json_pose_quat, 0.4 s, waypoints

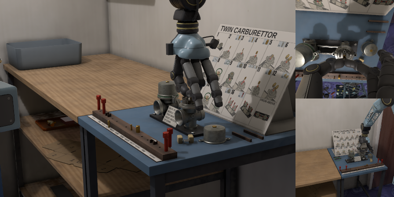R 736 39 905, 0 0 -100, -19 -98 0, 0, tips 0 -12 158, 30 103 172, 0 9 160, -30 103 173. Base. Camera -172 -953 1232, 59 77 -24, 79 -62 -3
{"arm": {"position": [0.736, 0.039, 0.905], "rotation": [0.001, -0.996, 0.094, -0.001], "gripper": 0.000, "thumb": [0.000, -0.012, 0.158], "index": [0.030, 0.103, 0.172], "middle": [0.000, 0.009, 0.160], "ring": [-0.030, 0.103, 0.173]}, "base": [0.000, 0.000, 0.000]}

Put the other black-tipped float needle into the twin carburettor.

{"arm": {"gripper": 0.008, "thumb": [0.000, -0.019, 0.158], "index": [0.030, 0.117, 0.163], "middle": [0.000, 0.015, 0.160], "ring": [-0.030, 0.117, 0.163]}}
